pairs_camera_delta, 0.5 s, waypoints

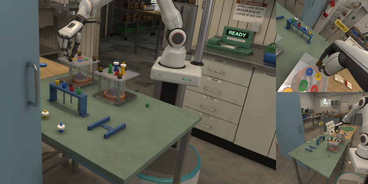R -384 -208 1572, -13 92 38, -60 24 -77, 8, tips 15 46 176, 26 88 178, 10 64 99, -14 59 88, -31 58 80. Base. Camera 611, 11 -92 -37

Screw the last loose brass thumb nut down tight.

position x=+1 y=+0 z=+0 rotation rx=-0.5 ry=+0.3 rz=-0.4 grip=+8 thumb thumb_x=+5 thumb_y=-6 thumb_z=+0 index index_x=-3 index_y=+5 index_z=+0 middle middle_x=+0 middle_y=+0 middle_z=-1 ring ring_x=+0 ring_y=+0 ring_z=+0 little little_x=+0 little_y=+0 little_z=-1 | base forward=+1 left=+0 turn_left=+0.0
